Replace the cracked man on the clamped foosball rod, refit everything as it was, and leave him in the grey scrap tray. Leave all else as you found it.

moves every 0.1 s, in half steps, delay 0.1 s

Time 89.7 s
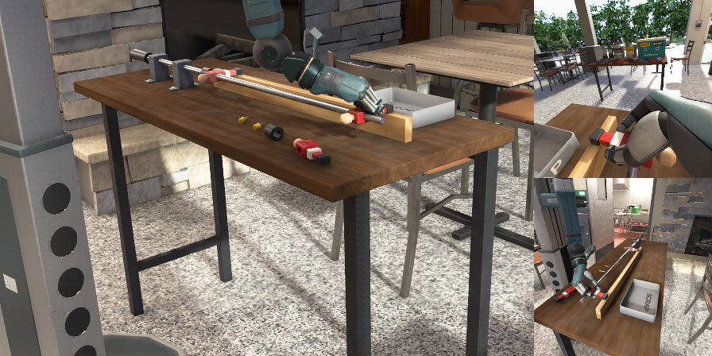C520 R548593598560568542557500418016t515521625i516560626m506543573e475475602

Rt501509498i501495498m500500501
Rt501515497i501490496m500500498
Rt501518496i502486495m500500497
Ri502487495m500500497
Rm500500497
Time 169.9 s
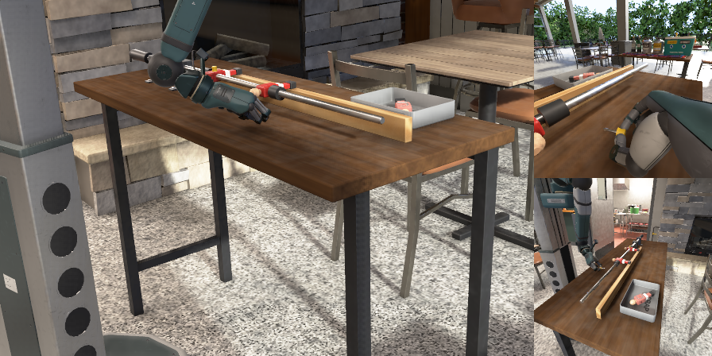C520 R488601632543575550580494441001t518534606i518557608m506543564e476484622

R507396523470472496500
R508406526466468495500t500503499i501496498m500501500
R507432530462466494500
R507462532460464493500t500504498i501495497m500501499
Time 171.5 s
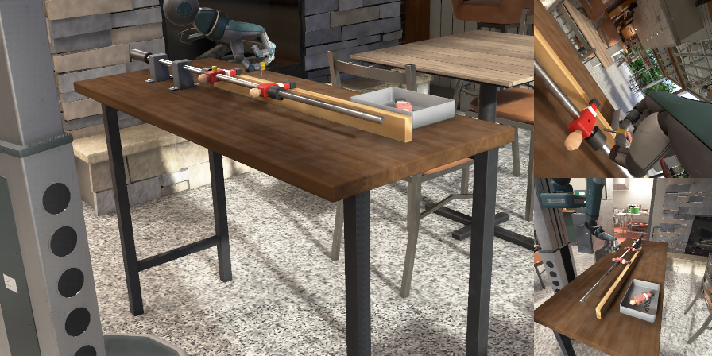C520 R494580652546588489574469560002t518534606i518557608m506544566e470455644

R503502528463464486500
R503502528461464483500
R501502528463466484500
R502500526465468484500
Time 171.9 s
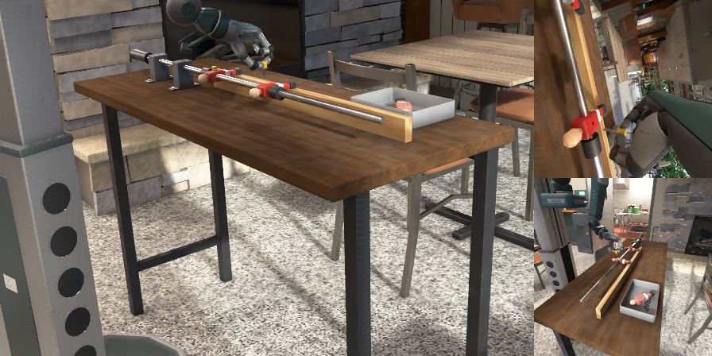C520 R495580657560577479553482583002t518534606i518557608m506544566e468456650

R501502521469472486500
R501506517475478488500
R500516513486486491500
R502524507493492496500
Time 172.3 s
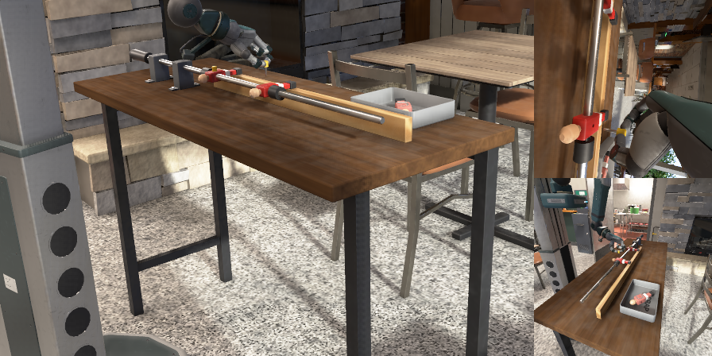C520 R495581661570567476537494593002t518534606i518557608m506544566e467458653

R501518503
R500508500
hold
hold
R500504500500500500500
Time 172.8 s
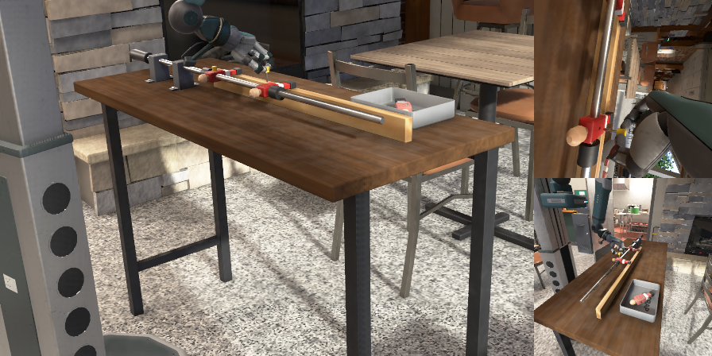C520 R496584661571567476536495593002t518534606i518557608m506544566e467460654

R500510500
R498512499
R498510499
R500506500
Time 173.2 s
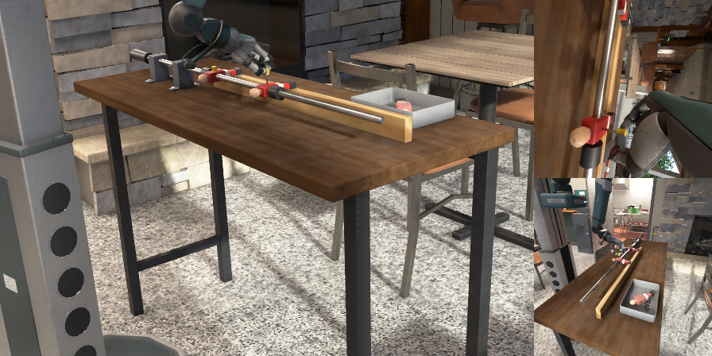C520 R495586661571567476536495593002t518534606i518557608m506544566e468463654

hold
hold
hold
R500506500t501503499i501495497
R501514498t501504498i501494496m500500499
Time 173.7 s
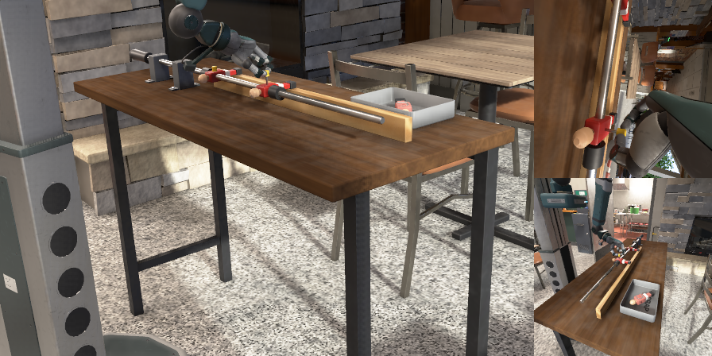C520 R496586661571567476536495593002t518534606i518557608m506544566e468463654

R501516498498500499500t501505498i501493497m500500498
R501516498m500501497
R500514500t501507498i501493497
Rt501508497i501492496
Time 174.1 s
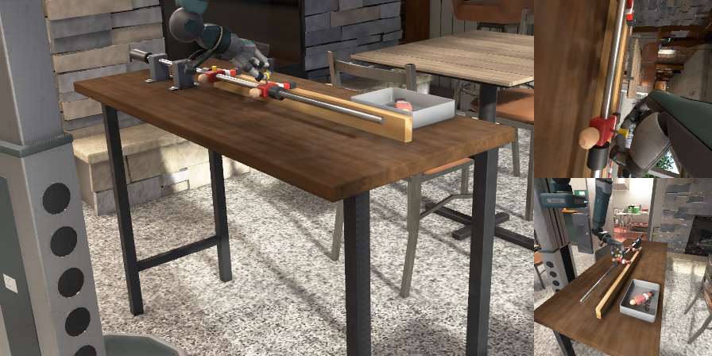C520 R496589661571566476536495593001t518534606i519557607m507545564e468466654

Rt502509497i502491495
Rt502510496i502489494
Rt503513494i503487492
R501504498
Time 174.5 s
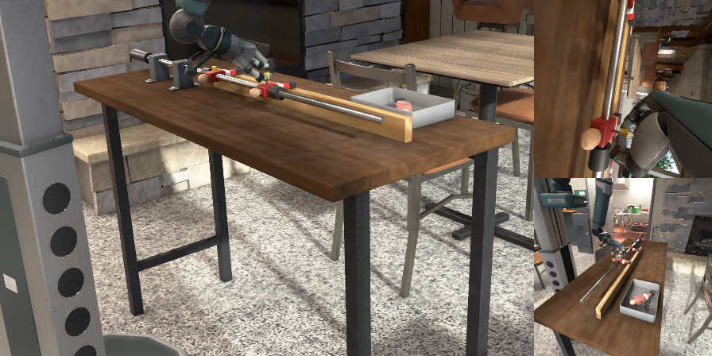C520 R496589661571566476536495593001t517535606i518557607m507545563e468466654

R501502498t502510495i502490494
Rt501503498i501496498
Rt500499500i500501500
Rt500496501i500503500
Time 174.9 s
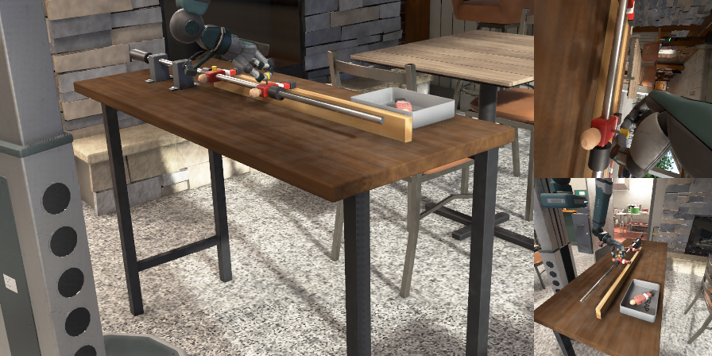C520 R496589661571566476536496593001t517535605i519557608m507545563e468466654

Rt499494502i499505500
R500502500t500493502i499507500m500499505
Rt500496500m500498507
Rt501500499i500503500m500498507
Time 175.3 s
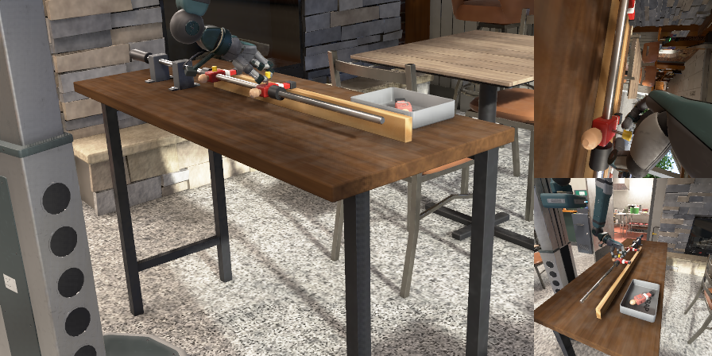C520 R496589661571566476536496593011t517528607i518564608m507544567e468466654

R500496500m500500506
R500478500501502503500m500500504
R500462500504504506500t500505500i500495500m500500504
R500468500512512514500
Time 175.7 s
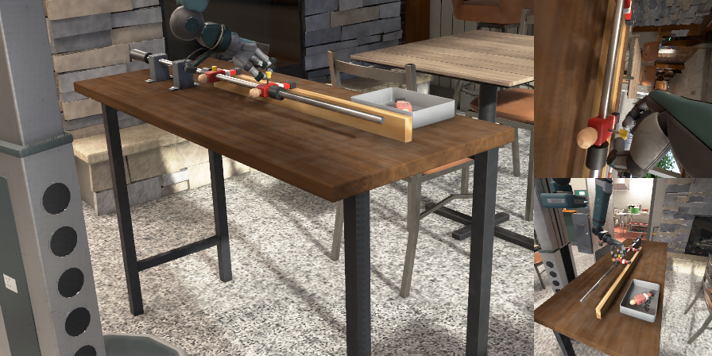C520 R496585661569568476537495593009t518530606i518564608m507543573e468461654

R503484499522520524500i500495500
R504494499527530532500t500502500i500495500
R504496499533536536500i500495500
R503496499534540538500t500502500i500495500
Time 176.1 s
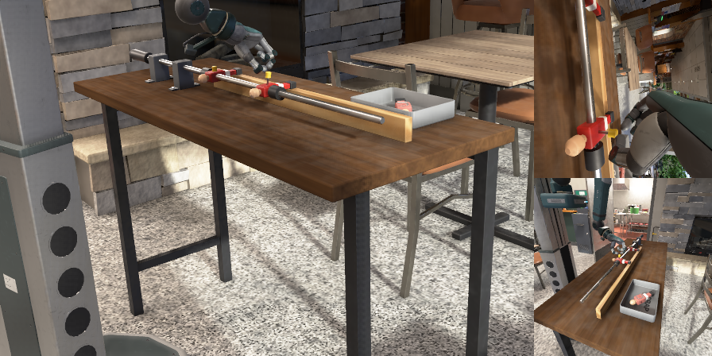C520 R496584661549585478556489582001t517534606i518558608m507543575e467453651

R501498498532542538500t500503500i501495500
R503498497532544538500t500503500i501495500
R505498497530546537500t500503500
R503498499526542531500t500503500
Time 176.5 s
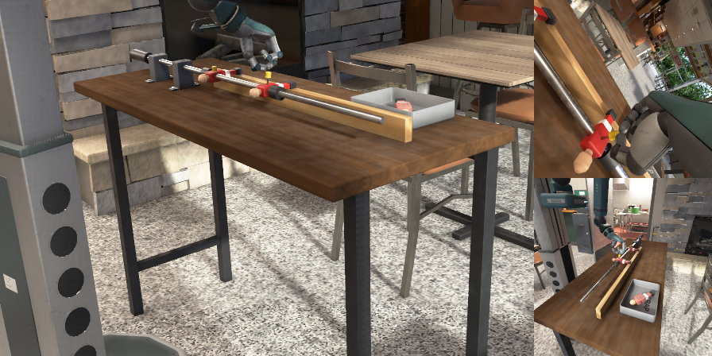C520 R495584661518598489581491557000t517537607i519552608m507543575e466446648

R501500498520536528500t500503500
R501502498517530520500t500504500
R503502499512522514500t500505500
R501510498506512508500t500503498i500496498m500500499
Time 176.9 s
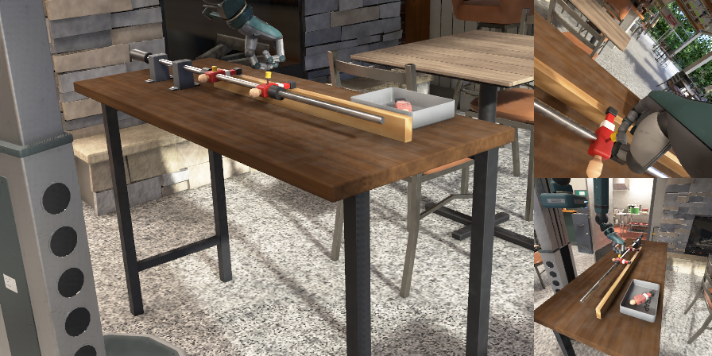C520 R494584661502600499593499537000t517540607i519552608m507543575e466444646

R501518498i500497498m500500497
R500522500
R500522500t501504498i501496498m500500497
R498526499t502509495i502491495m500500497
